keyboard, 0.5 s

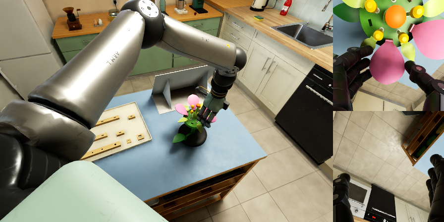R 539 235 53, 0 100 0, -83 0 55, 126, tips 0 -75 145, 23 74 147, 0 74 147, -23 74 147. L 192 565 470, -2 100 2, 72 0 69, 56, tips 0 36 145, 23 -33 146, 0 -38 147, -23 -34 146. Base. Head 34 48. Camera 776, 0 74 67, 100 0 0

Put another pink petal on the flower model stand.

L> a1 f5 z2 thumb 0 3 0 middle 0 -5 0
